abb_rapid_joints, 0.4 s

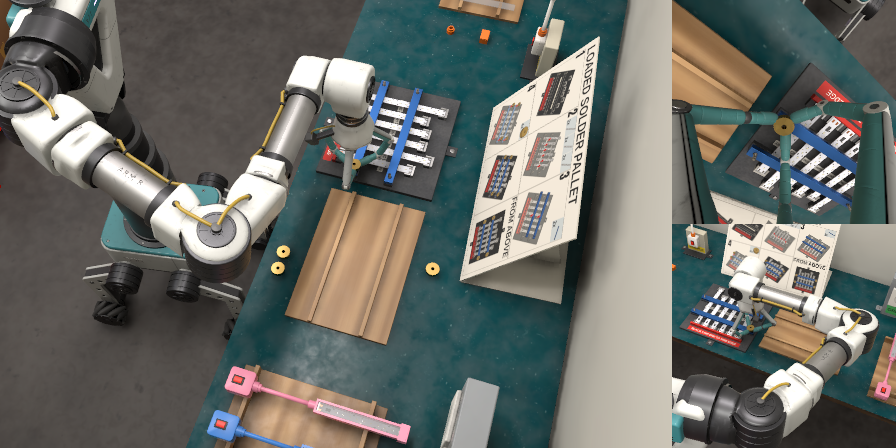R joints 86 31 -91 112 81 -88 -8, 548 -44 8, 0 0 -100, 3 100 0, 19, tips 0 -15 166, 14 8 167, -13 10 166. Torso joints 284. Base. Camera 674 -793 1253, -10 45 -89, 99 15 -4
MoveAbsJ [86.5,31.5,-90.6,111.9,80.6,-88.1,-7.6], vmax, fine, tool0;
g_MoveTo 18.7;
Set_thumb [0.0,-15.1,166.0];
Set_index [13.5,7.6,166.7];
Set_middle [-13.2,10.0,166.3];
Set_torso [283.7];
Set_base [0.0,0.0,0.0];

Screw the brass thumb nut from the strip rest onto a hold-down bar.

MoveAbsJ [84.1,31.2,-87.4,111.4,79.5,-90.7,53.8], vmax, fine, tool0;
g_MoveTo 3.7;
Set_thumb [0.0,-2.6,159.0];
Set_index [-1.6,-1.2,157.7];
Set_middle [0.1,-0.9,157.8];
Set_base [0.0,0.1,0.0];
